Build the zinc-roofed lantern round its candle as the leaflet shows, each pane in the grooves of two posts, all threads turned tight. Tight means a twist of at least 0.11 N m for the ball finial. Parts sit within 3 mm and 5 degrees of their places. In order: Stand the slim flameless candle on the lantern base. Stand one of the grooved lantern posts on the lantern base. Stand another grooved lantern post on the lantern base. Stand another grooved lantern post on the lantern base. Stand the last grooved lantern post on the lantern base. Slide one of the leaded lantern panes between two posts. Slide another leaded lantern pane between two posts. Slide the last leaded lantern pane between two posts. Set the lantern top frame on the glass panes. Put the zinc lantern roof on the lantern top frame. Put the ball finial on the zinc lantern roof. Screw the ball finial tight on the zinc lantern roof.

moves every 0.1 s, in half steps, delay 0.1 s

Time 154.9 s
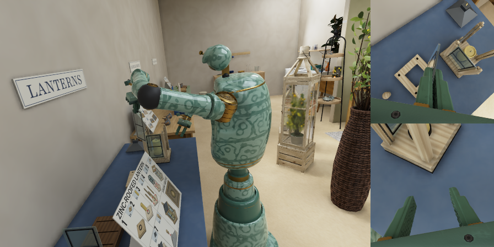C520 R472653608451576458435500576052e563583648 L423574520467585540578500563003e463537430

L540490603500530502500
L542494602500532500500
L544500602500534500500
L546504602500536500500
L548508601500536502500
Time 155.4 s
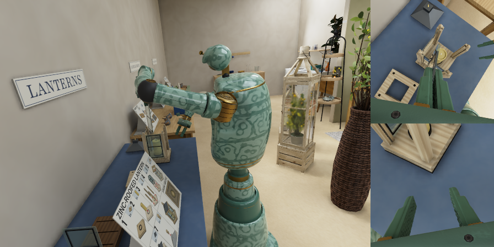C520 R472653608451576458435500576052e563583648 L433572548479585548592500539003e459535451

L550510599502536500500
L547510593502536500500
L543508586500532500500
L534506567500526500500
L524504547500518502500
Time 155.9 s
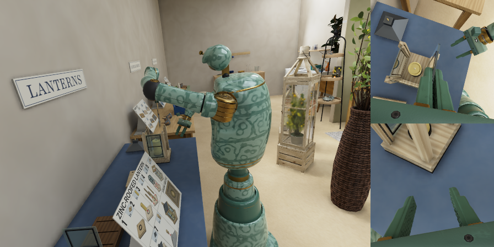C520 R472653608451576458435500576052e563583648 L446575573496585552600500508003e460538474

L512502522502510502500
hold
L500498498
hold
hold
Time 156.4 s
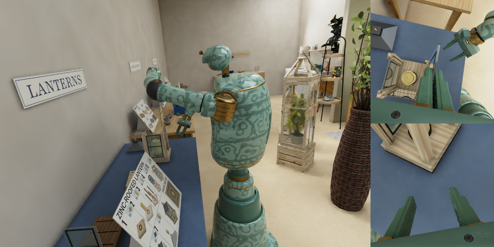C520 R472653608451576458435500576052e563583648 L449575580500585553600501499003e462540480

hold
hold
hold
L502498498
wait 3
L499514492500498498500
L496530489502498498500
L496536490
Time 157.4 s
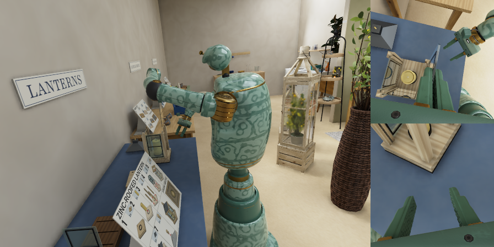C520 R472653608451576458435500576052e563583648 L449578579500585553600500500003e461540479

L497528494
L502516498
hold
L502500500
hold
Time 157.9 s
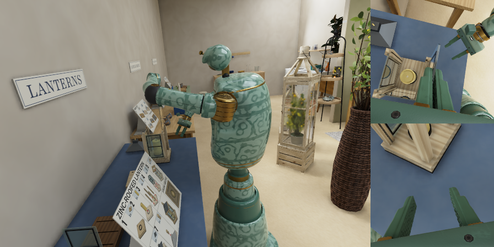C520 R472653608451576458435500576052e563583648 L448583578500584554600500500003e460544477

hold
L502502498
L502504498
L500508498
L500508498
L502506500
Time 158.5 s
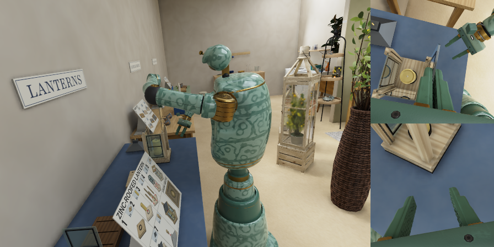C520 R472653608451576458435500576052e563583648 L448585578500585553600499500003e459545477

hold
hold
hold
L500518498
L500540500
L500560500
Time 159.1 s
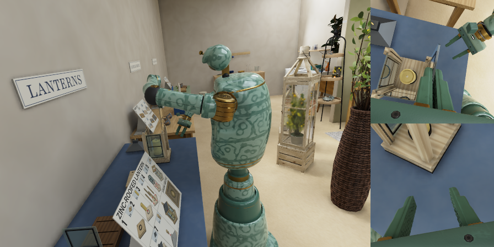C520 R472653608451576458435500576052e563583648 L448586578500585553600500500003e459546477

L502568500
L500574500
L502574500
L502574500
L500572500
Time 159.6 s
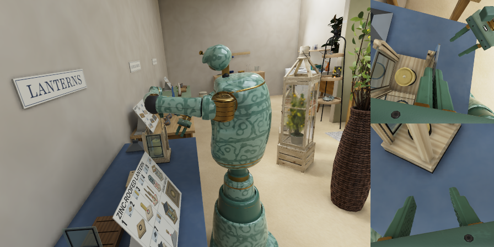C520 R472653608451576458435500576052e563583648 L448605578500584554600500500003e457556477

L500572500
L502572500
L502564500
L502552500
L500536500
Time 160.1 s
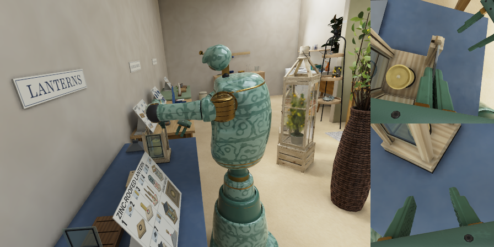C520 R472653608451576458435500576052e563583648 L449624578500585553600499500003e458567478

L500524500
hold
L502502500502500500500
hold
hold
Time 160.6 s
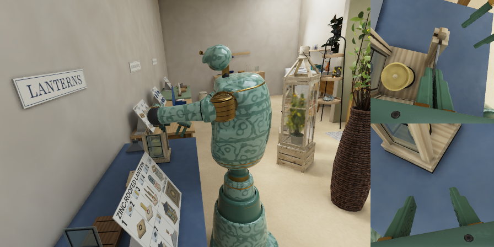C520 R472653608451576458435500576052e563583648 L449630578500585553600499500003e458570478

L500500502500500500537
hold
hold
hold
hold
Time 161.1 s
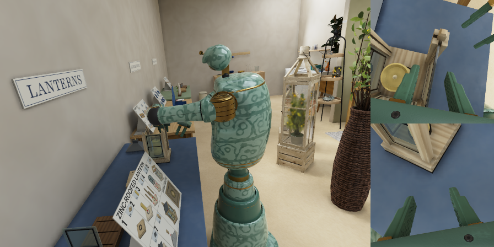C520 R472653608451576458435500576052e563583648 L449630578500585553600499500040e458570479

hold
hold
L502478500
L501452496
L500426488500498500500
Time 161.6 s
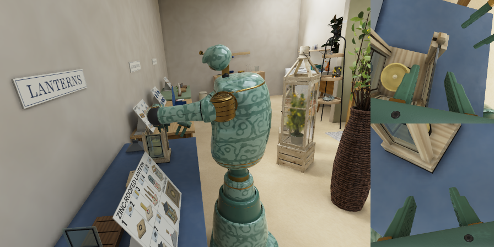C520 R472653608451576458435500576052e563583648 L449627578500585553600499500040e458568478

L495418472500496500500
L483442440500490500500
L474474411500484500500
L469494394500482500500
L471498389500482500500
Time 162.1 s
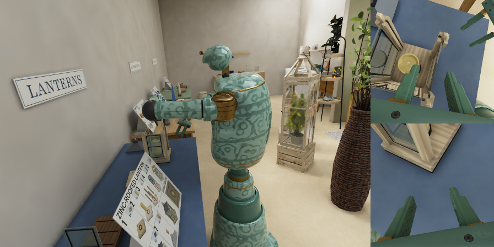C520 R472653608451576458435500576052e563583648 L445614567496584554600500507040e455560466

L471500389500480500500
L471500391500480498500e509490401
L471500391500482498500
L471500391498482498500
L471502389498480500500
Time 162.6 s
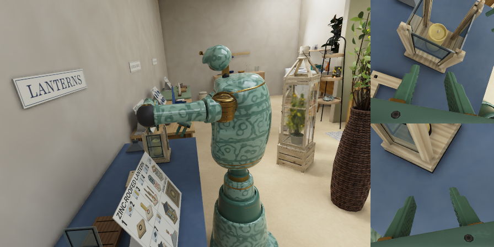C520 R472653608451576458435500576052e563583648 L438613539488584553597499524040e456558439

L471502389498480500500
L471500389500482500500
L471500391500482498500
L471500391500482498500
L471500389498480500500e552498426
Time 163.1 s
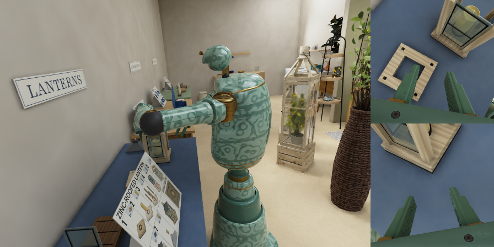C520 R472653608451576458435500576052e563583648 L430613510479584550592499540040e465559415

L473500391498480500500e552498436
L471500391500478500500e554500440
L471502391500478498500
L471504391500476498500
L471504391500476500500
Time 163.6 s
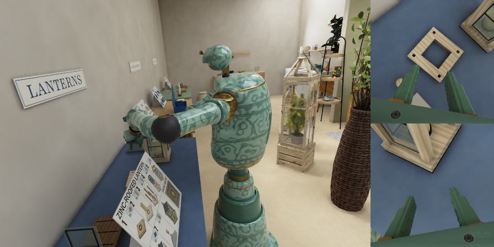C520 R472653608451576458435500576052e563583648 L422613482470584545582499557040e479559398

L471504391500474500500
L471504391498472500500
L471506391498472500500
L471508391500470500500
L471508389500470500500
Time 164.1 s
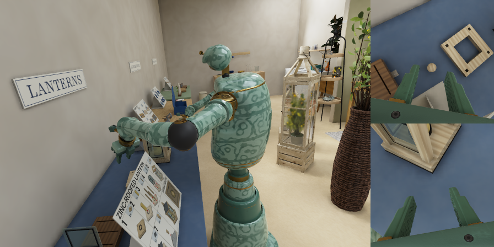C520 R472653608451576458435500576052e563583648 L414614453461584536567499575040e492562388

L473508389500470500500
L473508391500468500500
L471508391500468500500
L471508391498468500500
L473508389498468500500
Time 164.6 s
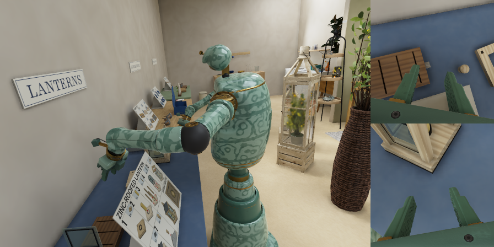C520 R472653608451576458435500576052e563583648 L407617424452584524544499590040e500563384

L473506389500468500500
L473508389500470500500
L473508393498470500500
L474508399498470500500
L476506409500472500500
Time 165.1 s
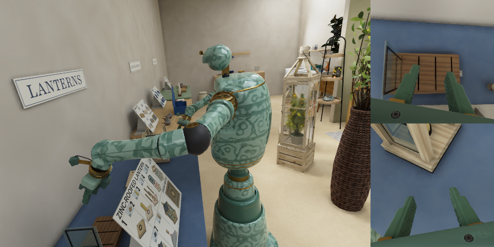C520 R472653608451576458435500576052e563583648 L400619395448585510517499599040e500563384

L481504426500478502500
L486502444498484502500e483496507
L493500471498492500500
L496498490
hold
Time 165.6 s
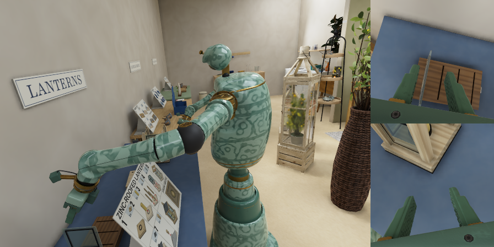C520 R472652608451576458435500576052e563582648 L395620377447585501500499600040e495563387

hold
hold
hold
L498514500
L494530501
L492540501
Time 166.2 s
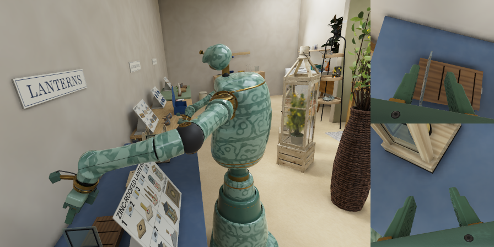C520 R472653608451576458435500576052e563582648 L395621377447585500500500600040e495563387

L496542501
L500540500
L500536500
L500532500
L500526500
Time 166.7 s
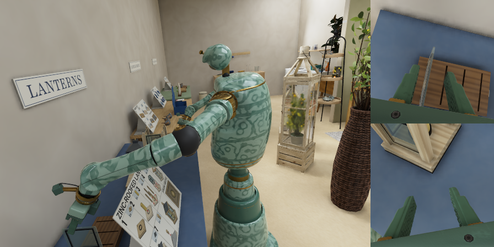C520 R472653608451576458435500576052e563582648 L394632377447585500500500600040e492566389

L502514500
hold
hold
L500500500500500500460
hold
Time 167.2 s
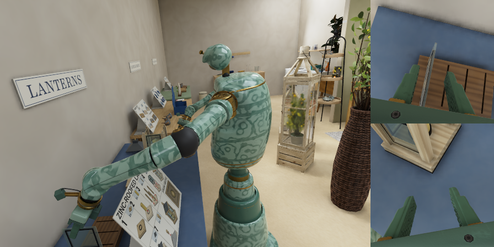C520 R472653608451576458435500576052e563582648 L394635377447585500500500600040e491567389

hold
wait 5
L500498502
hold
L500498502
hold
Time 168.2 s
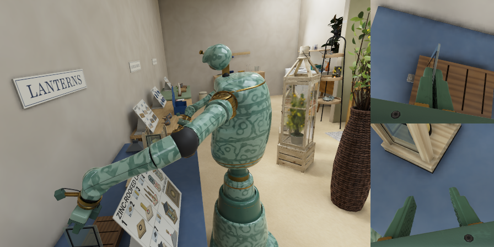C520 R472653608451576458435500576052e563582648 L394636378447585500500500600003e491567389

hold
R497478507500506500500 L500476500
R494454513500514500503 L500450502
R489428520500522500500 L503424506
R488412526500528500500 L503412516
R485400529500530500500 L499416543
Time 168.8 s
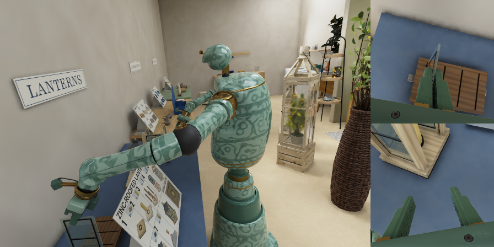C520 R470642611446576464445500583055e565578649 L394625379447585500500500600003e493565388

R483396529500532500504 L496428570
R483396529498532500500 L493440590
R485396531498532500500 L493446601500498500500
R485396531500532500500 L496450604
R485396531500532500504 L496450602500500500500
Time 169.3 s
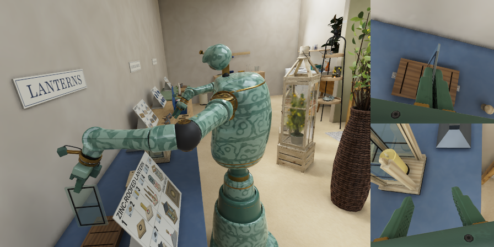C520 R466615619439577481471501596059e569570650 L392608399447585500499500600003e493561388

R485396529500532500500 L494452603
R485396529500532500500 L494452603
R487400529500530500500 L494452603e462474527
R489408528500528500503 L495452600
R492428522500522500500 L495452598
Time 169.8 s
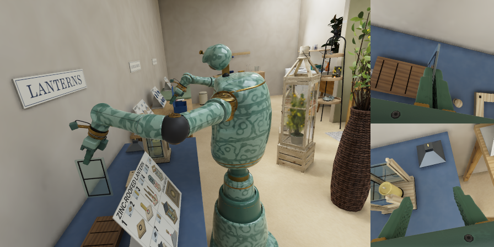C520 R462588627436577499499500600066e564567650 L391596426447585500499500600003e485557393

R492450514500516500500 L496456592
R495474507 L496464572
L498476549
R502498500 L500486524500500502500
L501494508
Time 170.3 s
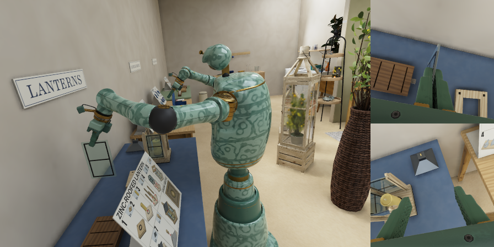C520 R460579630436577505509501600066e558565650 L389587445447585500499499600003e476552402

hold
hold
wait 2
B499498498
B496493494
B492485487
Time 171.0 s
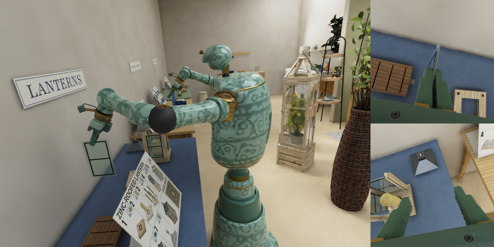C520 R461579630436577506509500600066e558565650 L389587446447585501500499600003e476552403

L505494505 B488477480
B484470475
B481465470
B479461466
B478458464
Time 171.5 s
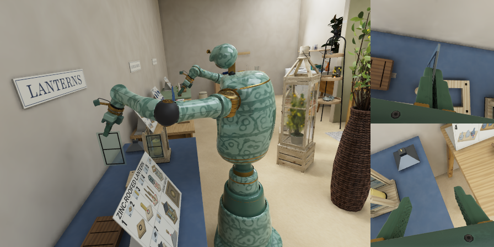C520 R487579653437577512519500598066e586565664 L397587477447585506510499600003e479552426

B477457464
B478458464
B479461467
B482466471
B485472476
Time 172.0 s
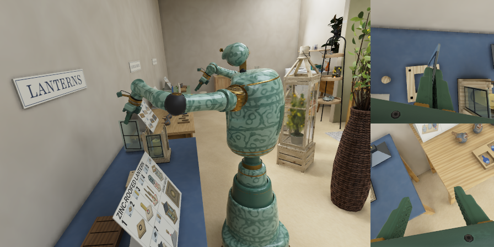C520 R519580677439577519530501595066e615565674 L410587512448585511521500598003e484552449

B489478481
B493486488
hold
hold
hold
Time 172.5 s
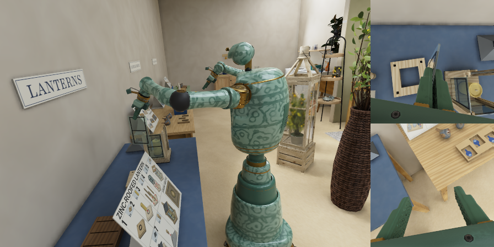C520 R533579685439577522534501594066e632565679 L416587525448585514526500597003e488552461

hold
hold
L506488517500498500500
L507480534500496500500
L511468557500494500500
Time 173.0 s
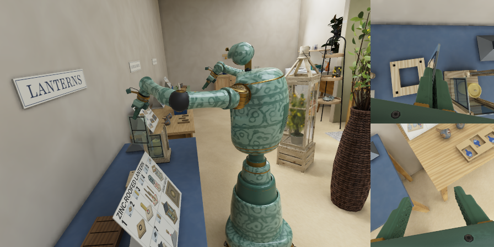C520 R533579684440577522534500594066e632565679 L416586527449585514525499597003e488551462

L517460574500492500500
L522456585498490501500
L522460589498488501500
L521466592501488502500
L520472594501490502500
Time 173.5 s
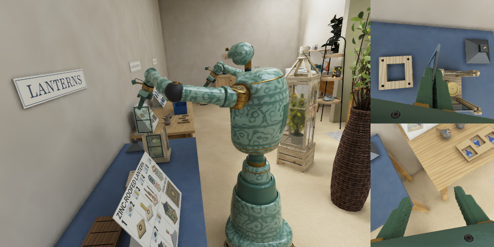C520 R532579685440577522534500594066e632565679 L420576547448585508516500599003e483544478

L521480596500490500500
L523486597500490500500
L523494597500488500500
L522500595498488501500
L521508592498490501500
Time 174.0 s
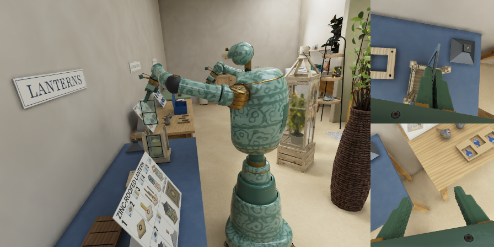C520 R532579685440577522534500594066e632565679 L426573573448585503506501600003e482539503

L519510584501492502500
L514510564501494502500
L510508541501496502500
L505502520
L503498505
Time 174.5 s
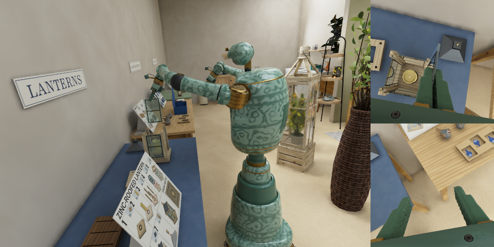C520 R532579685440577522534500594066e632565679 L429576590447585499500501600003e487539524

L502498499500500500500
hold
L500500500
L496514497502500499500
L496530495
L496536495
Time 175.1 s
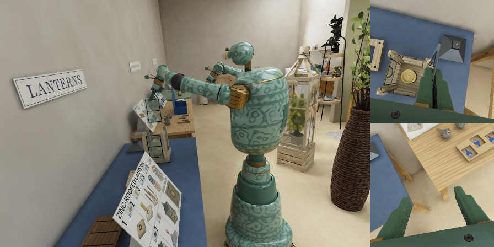C520 R532579685440577522534500594066e632565679 L429577591447585499500501600003e487540525

L498530496500502500500
L500516500
L502504499
hold
hold
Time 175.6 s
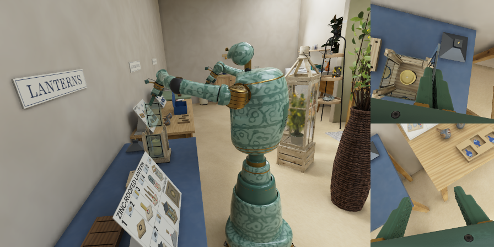C520 R532579685440577522534500594066e632565679 L428584590447585500501500600003e485544524

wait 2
L502502499
L502506499
L502508499
L502508499
L502506499
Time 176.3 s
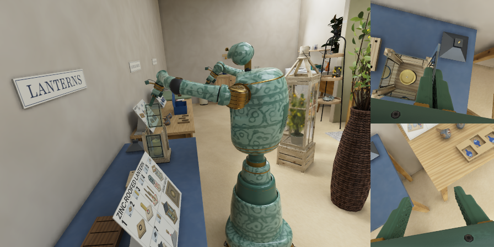C520 R532579685440577522534500594066e632565679 L429585590447585500500500600003e485544523

hold
hold
hold
L500518500
L500540500
L500560500
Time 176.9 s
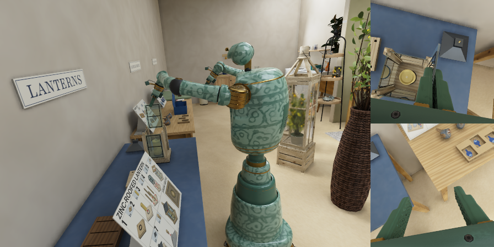C520 R532579685440577522534500594066e632565679 L429587590447585500500500600003e485545523

L500568500
L502574499
L502574499
L502574499
L500574500
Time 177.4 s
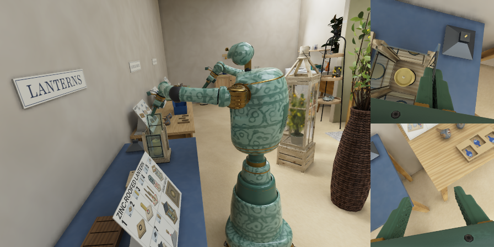C520 R532579685440577522534500594066e632565679 L429605590447585500500500600003e483555522

L501572502e502530508
L501570502
L502562499
L502554499
L500536500
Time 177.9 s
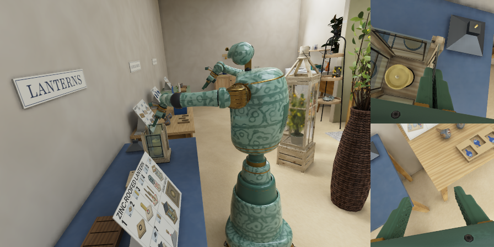C520 R532579685440577522534500594066e632565679 L429625590447585500501500600003e483565524

L500522500
L500510500
hold
hold
L500500500500500500531
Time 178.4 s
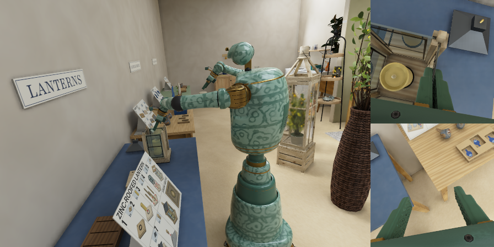C520 R532579685440577522534500594066e632565679 L429631590447585500501500600003e484568525

hold
hold
hold
hold
hold
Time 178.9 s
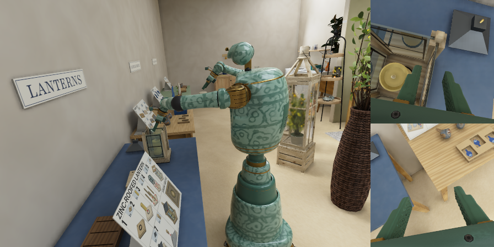C520 R532579685440577522534500594066e632565679 L429631591448585500501500600034e484568525

L502476499
L503450496500500500503
L501424484501498502500
L499420465501498502506
L495446432501498502500
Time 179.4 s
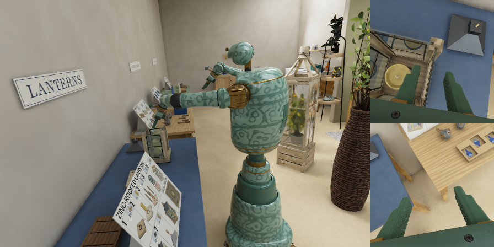C520 R532579685440577522534501594066e632565679 L429622589447585500500500600037e483563522

L494482401501496502507
L492502384499494503500
L492506383499494503507
L491514385
L487522387498496501504
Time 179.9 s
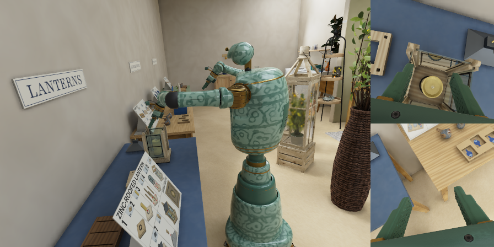C520 R532579684440577522534501594066e632565679 L427615566445583499497500600057e479558498

L482534391499494503500
L478546396499494503503
L474558406
L471570419501496502500
L468582431501496502500
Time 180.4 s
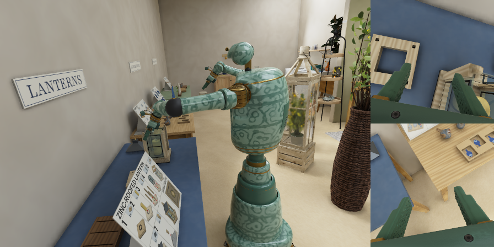C520 R532579684440577522534501594066e632565679 L422625539443582496493500600064e482563476

L467590443499496503500
L465590452
L466586461e502536508
L475568470501498502500
L482546480
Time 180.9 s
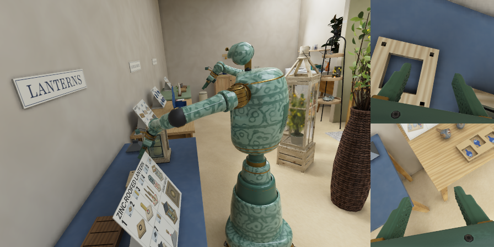C520 R532579684440577522534500594066e632565679 L413648524443582494491500600064e483574473

L491524491
hold
hold
hold
L502520508
